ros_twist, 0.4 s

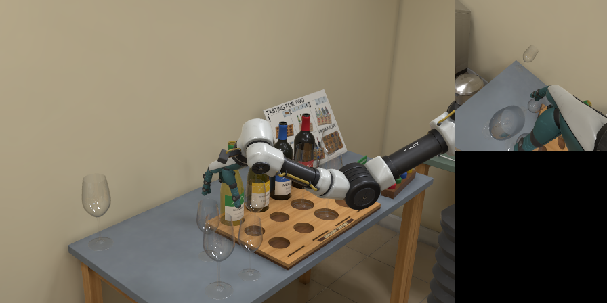R 571 -489 297, 0 0 -100, 31 -95 0, 96, tips 15 -10 124, 23 103 125, 6 103 126, -10 40 66, -21 39 59. Base. Camera 1220 666 989, -46 -80 -39, -87 50 0

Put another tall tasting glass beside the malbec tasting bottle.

twist: {linear: {x: 0.032, y: 0.024, z: -0.042}, angular: {x: 0.00, y: 0.01, z: 0.05}}
gripper: {position: 0.096}
thumb: {thumb_x: 0.000, thumb_y: 0.000, thumb_z: 0.000}
index: {index_x: 0.000, index_y: 0.000, index_z: 0.000}
middle: {middle_x: 0.000, middle_y: 0.000, middle_z: 0.000}
ring: {ring_x: 0.000, ring_y: 0.000, ring_z: 0.000}
little: {little_x: 0.000, little_y: 0.000, little_z: 0.000}
cmd_vel: {linear: {x: 0.000, y: 0.000}, angular: {z: 0.000}}
